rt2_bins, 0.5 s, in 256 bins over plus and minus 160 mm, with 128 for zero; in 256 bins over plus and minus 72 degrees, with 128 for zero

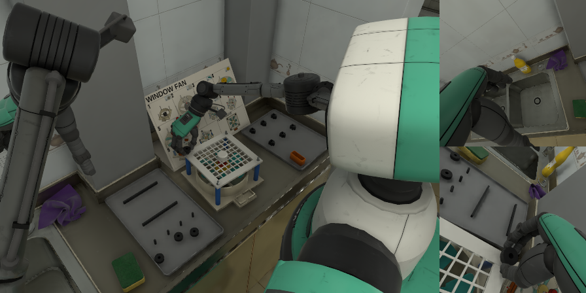R 567 -322 915, 0 1 -100, 42 91 1, 21, tips 15 27 124, 24 62 125, 6 63 125, -10 43 56, -22 42 51. L 424 172 1387, 0 0 -100, -100 0 0, 96, tips 15 12 123, 21 -106 124, 4 -106 125, -13 -107 122, -28 -104 102. Base. Camera 59 356 1719, 35 -64 -69, -87 -49 1

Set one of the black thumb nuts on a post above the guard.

0 128 127 123 128 128 118 240 128 130 128 128 127 128 128 127 128 128 128 128 128 128 128 128 128 128 128 128 128 0 128 128 128 128 128 128 128 128 128 128 128 128 128 128 128 128 128 128
